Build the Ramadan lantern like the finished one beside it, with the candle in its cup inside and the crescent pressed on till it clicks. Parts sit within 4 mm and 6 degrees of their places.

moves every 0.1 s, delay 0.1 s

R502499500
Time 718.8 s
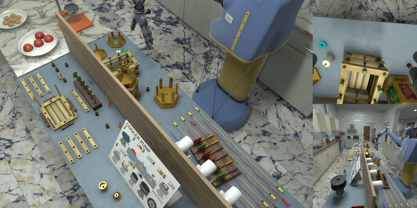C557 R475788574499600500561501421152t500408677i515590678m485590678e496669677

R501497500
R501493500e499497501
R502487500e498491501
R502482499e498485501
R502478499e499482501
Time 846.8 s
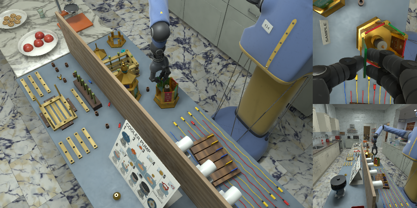C557 R503792486505600505583493555000t500489676i515510678m485510677e499660578

hold
hold
hold
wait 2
R501504499
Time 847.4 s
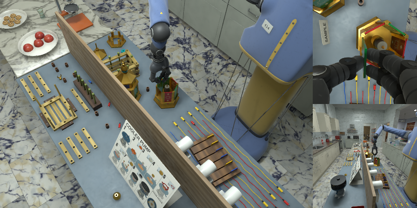C557 R503793486505600505583493555000t500489676i515510678m485510678e499660578

R502511500
R502518500
R501523500
R501527499e493528499
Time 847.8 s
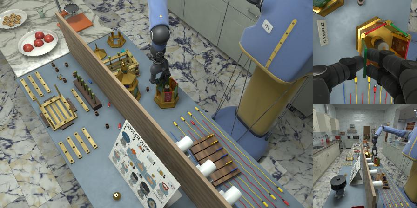C557 R504798486505600505583493555000t500489676i515510678m485510678e498663577

R502528500e493532501
R502527501e494529501
R502524500t500508497i500493497m500494498e496520498
R502518500t500503499i500497499m500498499
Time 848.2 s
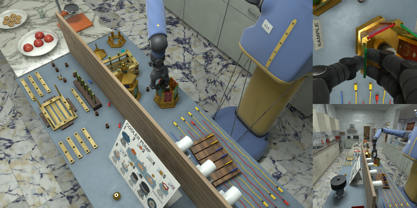C557 R503811486505600505583493555000t500489676i515510678m485511678e495676576

R501511499t500499500i500501500m500501500
R502505499t500498500i500502500m500502500
Rt500497500i500503500m500503500
Rt500496500i500504500m500504500
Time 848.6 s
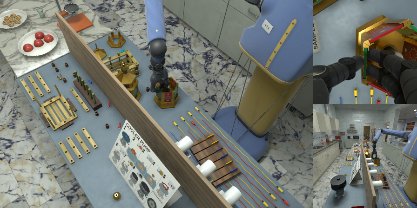C557 R503816486505600505583493555003t500487676i515511678m485513678e495678575

Rt500495500i500505500m500505500
Ri500504500m500503500
R501497500
R501490499
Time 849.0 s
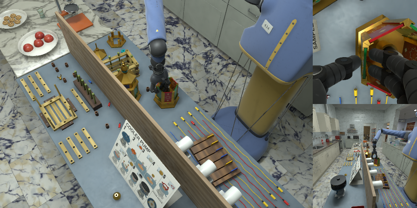C557 R503816486505600505583493555013t500481676i515516678m485517678e495678575

R501482500t500496500i500505500m500504500
R500474502t500488500i500513500m500513500
R497467508500501501500t500480500i500520500m500520500
R489463521t500475500i500525500m500525500e509480529
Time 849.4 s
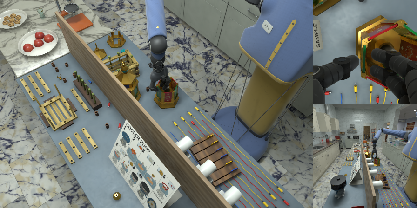C557 R503808487504600505583494555029t500473677i515525678m485525678e496672580

R481461534500502500500t500474500i500527500m500527500e512481542
R476461542500503500500t500473500i500527500m500527500e515485550
R474464545500504500500t500473500i500527500m500527500e516491550
R472472549501505500500i500519500m500519500e517497550
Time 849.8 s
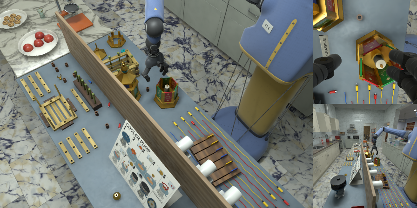C557 R494792502504600504585495552095t500440677i515557679m485557679e503665601

R470481551501505501500i500511499e518501550
R470495553500506501500e517510545
R470506554500507501500e516515542
R469512554501507501500e515518539
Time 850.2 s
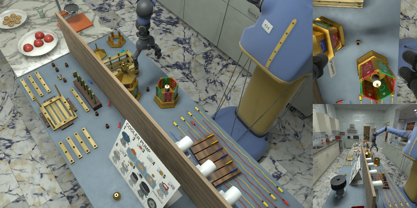C557 R483786522504600503589495546123t500427677i515572678m485572679e510666617

R470515554501507501500e515519536
R471515554500507501500e516519534
R471515554500507502500e516518531
R470514554501507502500e514517526
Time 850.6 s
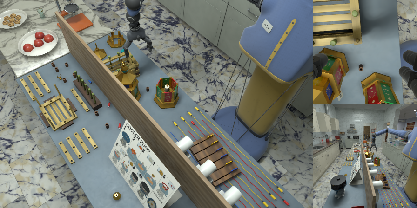C557 R468793549504600501594496535123t500426677i515573678m485572678e519676637

R470515554501507502500e513517523
R470515554501508502500e512516520
R470515554500508502500e511514517
R470516553500507502500e508511512
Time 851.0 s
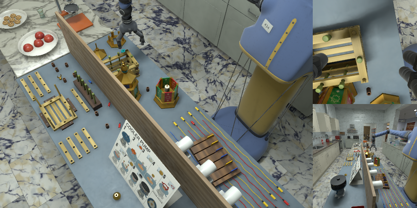C557 R455800573503600501597497524123t500426677i515573678m485572678e525682647

R470518553501506502500
R470518553501506502500
R470519553501506502500
R470519553501506502500e498509499
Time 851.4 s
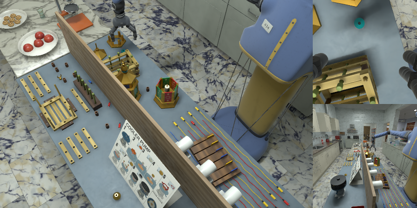C557 R443808593502600500599498516123t500426677i515573678m485572678e527686650

R470519553501506502500e495506495
R471519553501505502500e491507490
R472520550501503502500e487509485
R476523541e485509482
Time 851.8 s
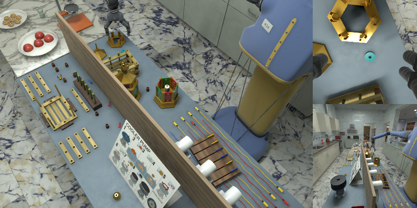C557 R429818619502600499600499507123t500426677i515573678m485572678e525690647

R482526531501501502500
R490523516
R497518504e492518491
R501509499
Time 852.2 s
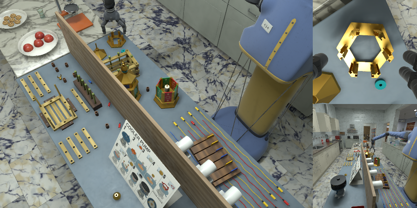C557 R422829631501600500600499506123t500426677i515573678m485572678e521695643

hold
hold
hold
hold
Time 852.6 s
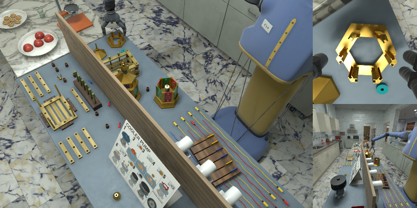C557 R422831631500600500600500506123t500426677i515573678m485572678e521695643

R501498499
R502497499
hold
hold
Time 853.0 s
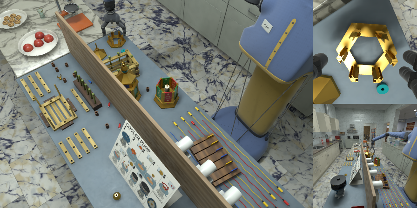C557 R422831631500600500600500506123t500426677i515573678m485572678e521695643

hold
R503504498e495509494
R504510496e496516494
R504515497e495518494
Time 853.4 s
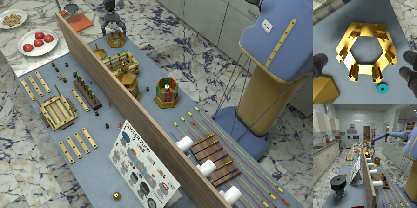C557 R423833630500600500600500506123t500426677i515573678m485572678e521698643

R503518499e495519492
R502516500e494516491
R502512499e495515492
R502505499e496511494
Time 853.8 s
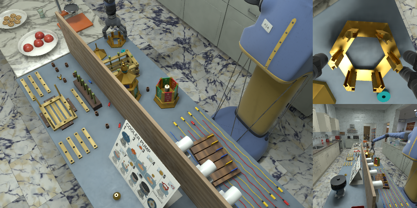C557 R423840630500600500600500506123t500426677i515573678m485572678e521704642

Re496504494
hold
Rt500507500i500495500m500497500
R501498499500501500500m500496500
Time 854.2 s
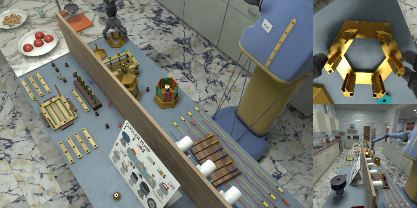C557 R423842630500600500600500506123t500426677i515573678m485572678e521704643

Ri500494501
Rt500499500i500494500m500496500
R502498500t500496500i500495500m500496500
Ri500496500m500496500
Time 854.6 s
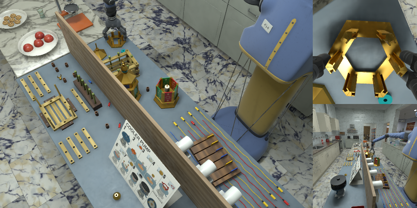C557 R423842630500600500600500505112t500432677i515566678m485568678e521704642

Ri500499500m500496500
Ri500501500m500496500
Ri500501500m500496500
Rm500496500
Rm500496500
Rm500495500
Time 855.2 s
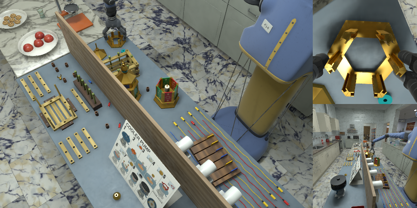C557 R423842630500600500600500505112t500428677i515564678m485561678e521704642

hold
Rm500500499
Rt500510500i500495500m500497500
Rt500516500i500491500m500492500
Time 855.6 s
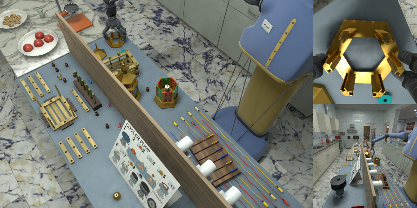C557 R423842630500600500600500505111t500428677i515564678m485558678e521704642

Rt500519500i500488500m500488500
Ri500487501
R502497500t500517500i500481500m500490499
R502494500t500517500i500478500m500494500
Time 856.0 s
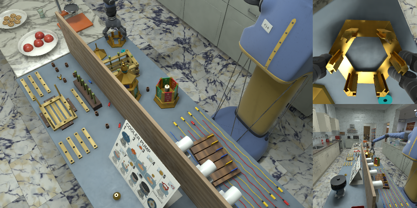C557 R423842630500600500600500505098t500436677i515565678m485549678e521704642

R502490500t500517500i500476500
R501485499m500498500
R501482499
R502483499i500478500
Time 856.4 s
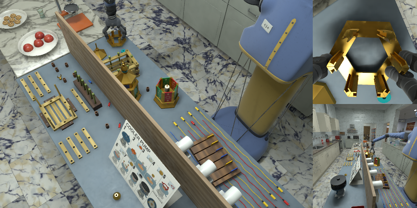C557 R423838630500600500600500505097t500437677i515565678m485546678e522702644

R502487500
hold
hold
hold
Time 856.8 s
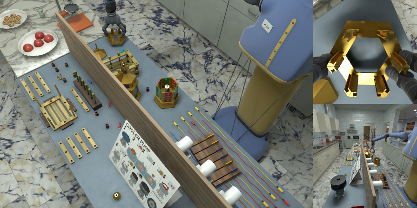C557 R423834630500600500600500505097t500437677i515565678m485546678e523701645

hold
hold
R503496500
hold
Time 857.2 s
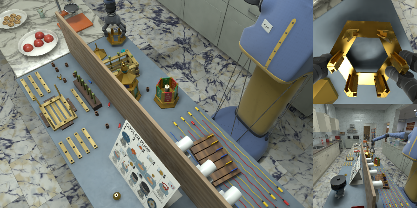C557 R423834630500600500600500505097t500437677i515565678m485546678e523701645

R502497500
hold
hold
R502489499
R504478497
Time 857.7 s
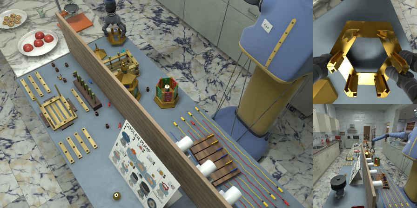C557 R423834630500600500600500505096t500437677i515565678m485546678e523701645

R510467488
R517461477
R523456467
R527455461
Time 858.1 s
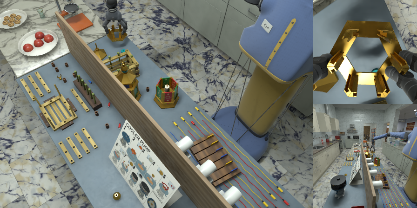C557 R429817621499600500600501505096t500437677i515565678m485546678e529697652

R530456458
R531458456e503490502
R532462454
R533467452
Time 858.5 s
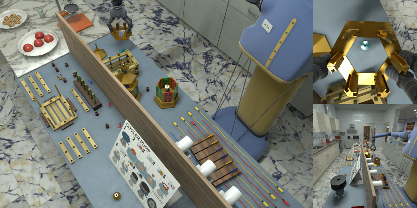C557 R440802605499600501600501505096t500437677i515565678m485546678e533694656

R536478449501500498500
R538486446
R539492444e488493486
R539494444500500499500e487492485
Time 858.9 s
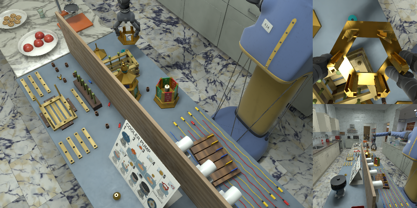C557 R454793583499600502600501505096t500437677i515565678m485546678e532692655

R540494444e485493482
R540495445500500499500e483493479
R540495445e481493475
R539495444500500498500e479491472
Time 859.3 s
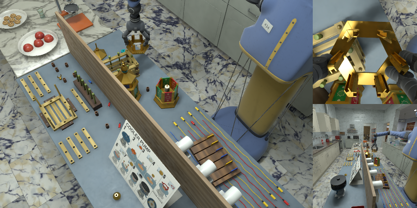C557 R472791557498600503600502505096t500437677i515565678m485546678e524687646

R539495445
R538495446501500499500e477486464
R539495446e477471456
R539494445e479467453
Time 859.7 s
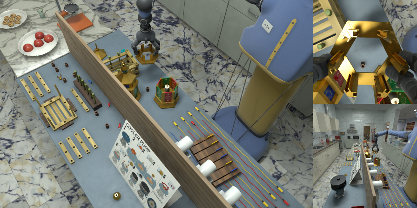C557 R485790536499600505600501505096t500437677i515565678m485546678e516683634

R540493445e480478452
R540494445500499499500e480486451
R539496446e481488447
R538498446500500499500e482491445
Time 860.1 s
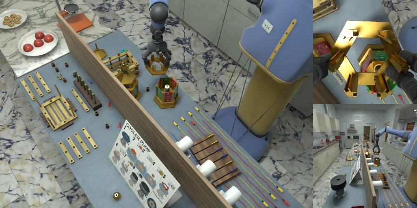C557 R501788513499600506600501505096t500437677i515565678m485546678e506671612

R534504452e487485446
R528513463e491489453
R517517479e494502474
R507517493
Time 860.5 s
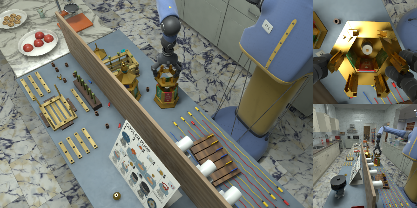C557 R514793493499600507600501505096t500437677i515565678m485546678e499665585

R501511500
hold
R502498500
hold
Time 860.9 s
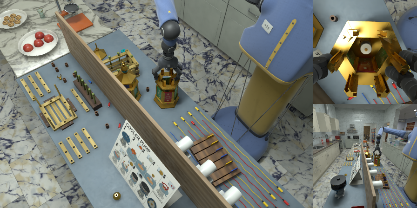C557 R514796494500600506600500505096t500437677i515565678m485546678e499668585

hold
hold
R500499500
hold
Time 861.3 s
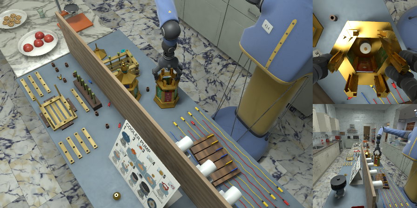C557 R514796493500600505600500505096t500437677i515565678m485546678e499668585

hold
hold
R501504499
R500511499501500500500
